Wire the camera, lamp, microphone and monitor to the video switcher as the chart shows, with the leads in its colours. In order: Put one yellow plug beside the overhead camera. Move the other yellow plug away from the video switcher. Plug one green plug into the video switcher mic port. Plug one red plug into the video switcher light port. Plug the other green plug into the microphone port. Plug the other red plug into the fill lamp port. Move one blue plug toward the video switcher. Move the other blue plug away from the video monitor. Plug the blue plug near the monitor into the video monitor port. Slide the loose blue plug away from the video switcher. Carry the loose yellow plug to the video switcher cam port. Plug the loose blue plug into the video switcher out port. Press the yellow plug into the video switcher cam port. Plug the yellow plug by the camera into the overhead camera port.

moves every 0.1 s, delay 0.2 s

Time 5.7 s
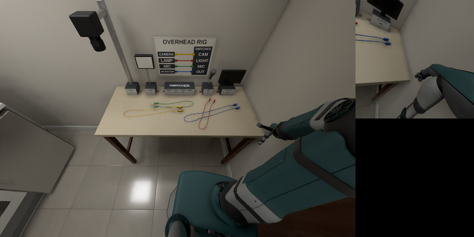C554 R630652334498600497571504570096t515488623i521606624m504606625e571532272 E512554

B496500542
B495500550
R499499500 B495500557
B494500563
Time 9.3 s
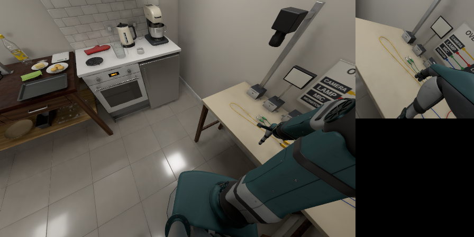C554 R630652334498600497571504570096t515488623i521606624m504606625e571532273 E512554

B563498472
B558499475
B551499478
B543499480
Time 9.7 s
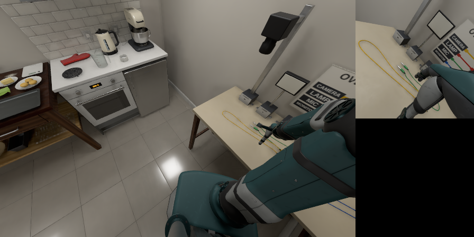C554 R630652334498600497571504570096t515488623i521606624m504606625e571532272 E512554

B533499484
B523500490
B511500496
hold
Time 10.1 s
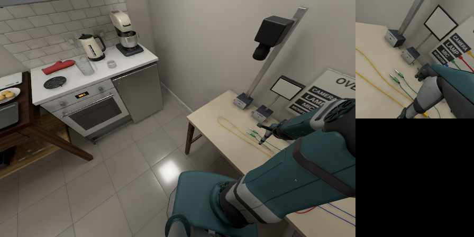C554 R630652333498600497571504570096t515488623i521606624m504606625e571532272 E512554

hold
hold
hold
hold
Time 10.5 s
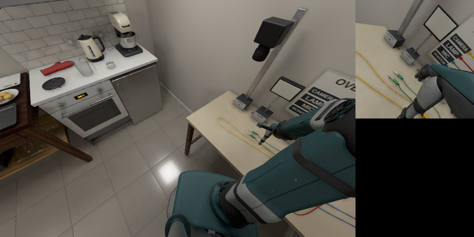C554 R630652334498600497571504570096t515488623i521606624m504606625e571532273 E512554

hold
hold
hold
E498500
E483498
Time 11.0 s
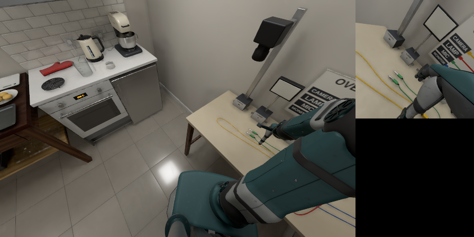C554 R630652334498600497571504570096t515488623i521606624m504606625e571532272 E512554

E456495
E422492
E391489
E367486
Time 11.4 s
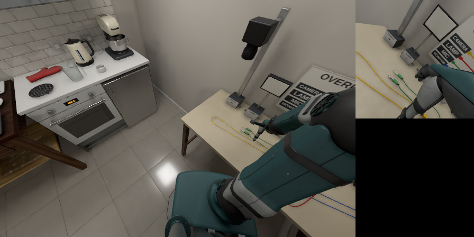C553 R613652351498600497560504580096t515488623i521606624m504606625e565532282 E503553

E352484
E350484
E359485
E379487
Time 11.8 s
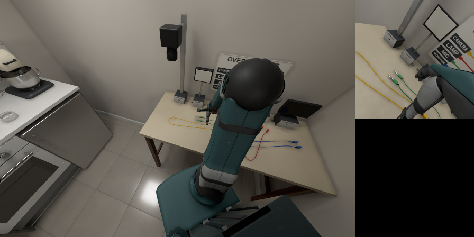C549 R529653390501600496504504600096t515488623i521606624m504606625e528533306 E469550

E409491
E444494
hold
hold
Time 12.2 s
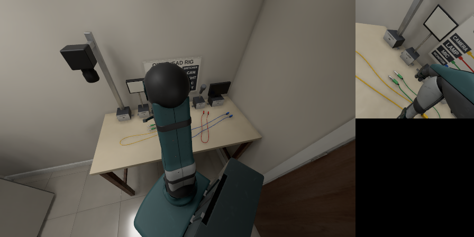C547 R458654384502600497461504592096t515488623i521606624m504606625e494534307 E443547

hold
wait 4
Ri499500500m500495500
Ri497500500m500471496
Ri495500500m501447477
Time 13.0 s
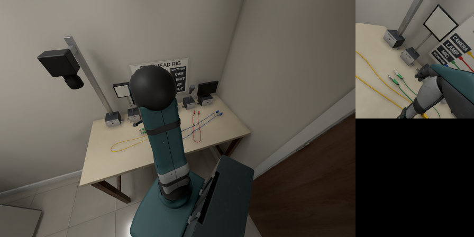C546 R453654382502600497457504590096t515488623i521606624m504605625e491534307 E441547

Ri495500500m502448460
Rm502469456
Rm501489471
hold
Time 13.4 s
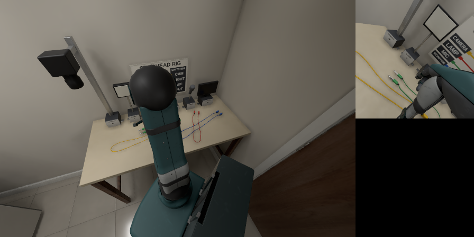C546 R453654382502600497457504590074t515488623i516605624m505549595e491534307 E441547

hold
hold
hold
R512507505501500498500t500509502i500485502
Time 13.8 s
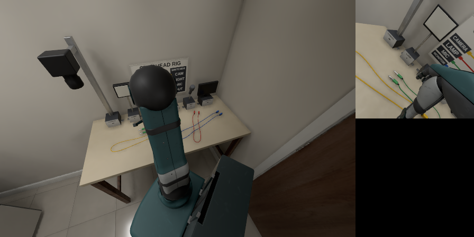C546 R453654382502600497457504590072t515488623i515605624m506543574e491534307 E441547

R525514511503501497500t500511501i500483498
R534520515504501496500t500513501i500485496
R541524518504501494500t500510497i500487484
R544525519505501493500t500510492i501489485
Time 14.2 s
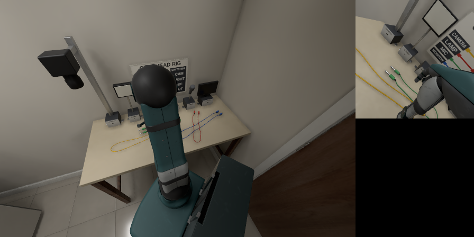C546 R462660386506600500459502591052t515499625i515588623m506543574e492536312 E441547

R545525520505501493500t500512484i501490489
R546526520504501493500t500510485i501490496
R545525519504501493500t501511489i501494499
R540522517504501493500t501511496i501495500
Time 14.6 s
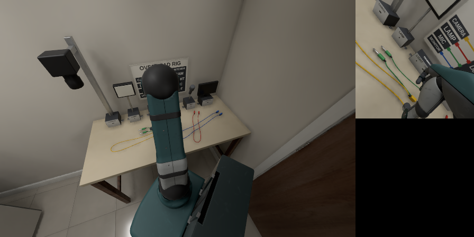C546 R480671395516598506460501592030t516514611i516573608m506543574e494541325 E441547

R533517514503500494500t501510499i500495500
R520510507t500500499i500498499
R508503502t500504498i501493497m500500497
Rt500499500i500499500m500501500
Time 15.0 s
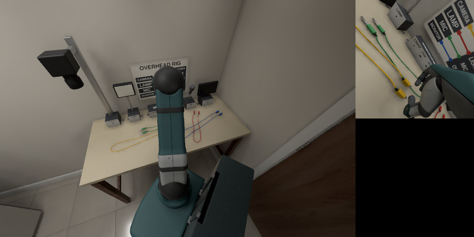C546 R493678401524597510461500592016t517524607i517567608m506543574e498546334 E441547

Rt501503500m500500501
R501500501500500500500t501502501
Rt500506498i501493498m500500499
R500501500t500501500i500499500m500501500
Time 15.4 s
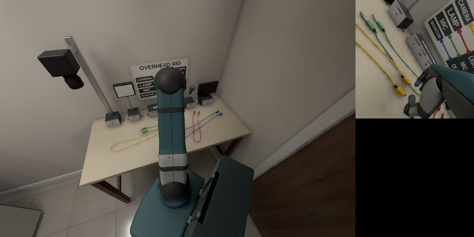C546 R493678401524597510461500592014t517526606i517566607m506543574e498546334 E441547

R497508498t500500501
R495516496500499500500t500499501i499503501m500500501
R495517496500499500500
R496514498
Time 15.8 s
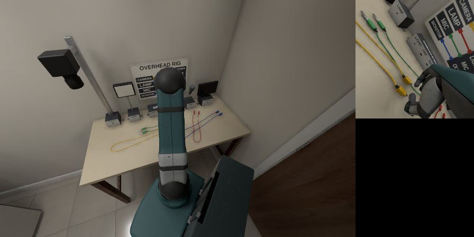C546 R492681400524597510460500592012t517528607i518565607m506544574e497548337 E441547

R498513498
R499512499
R499508500
hold
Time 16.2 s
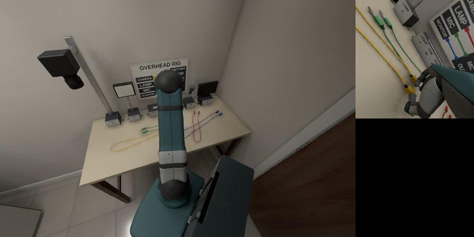C546 R491687400524597510460500592012t517528606i517566608m506544574e497552341 E441547

hold
R500502499i500501501
hold
Rt500505500i500496501
hold
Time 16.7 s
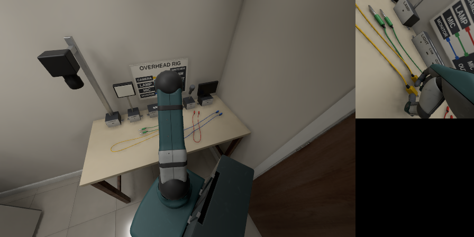C546 R491688400523597511460499592012t517528606i517566607m506544574e496552342 E441547

Ri501495500
Ri501495500
Rt500501500i500495500
Rt500502500i500495500
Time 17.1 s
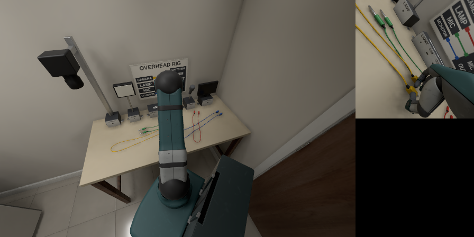C546 R491687400523597511460499592005t517532606i518561608m506543574e496552342 E441547

Rt500503500i500495500
Rt500499500i500500499
Rt501506496i501494496m500500499
Rt502513492i503487492m500500497
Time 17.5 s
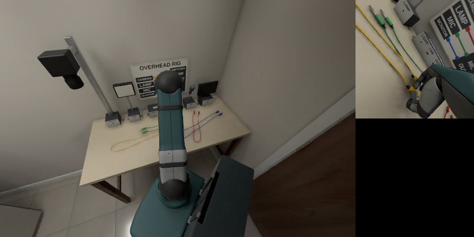C546 R491688400523597511460499592001t517534607i518556608m506543574e496552342 E441547

Rt503518489i504484489
Rm500500497
Rt502520489i504482489m500500497
Rm500500497
